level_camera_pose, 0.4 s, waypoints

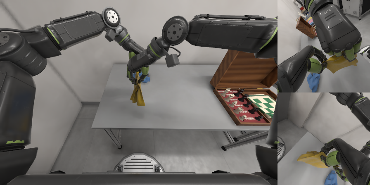R -4 276 308, -1 99 10, -100 -1 1, 0, tips 15 41 123, 24 57 125, 6 56 124, -10 43 56, -22 42 51. L -5 278 398, -1 100 -9, -100 0 1, 0, tips 17 -44 122, 24 -57 124, 6 -57 124, -10 -43 56, -22 -42 51. Base. Head 0 49. Camera 532, 0 75 66, 100 0 0
R499569327499599510400499501000t500500500i500500500m500500500r500500500l500500500 L499570349499600491400500501000t500500500i500500500m500500500r500500500l500500500 B500500500 E500500

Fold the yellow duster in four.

Rt503520491i498490496m499491496l501500500 L499570350499600491400500501000t502483492i498510496m500508496r499500501
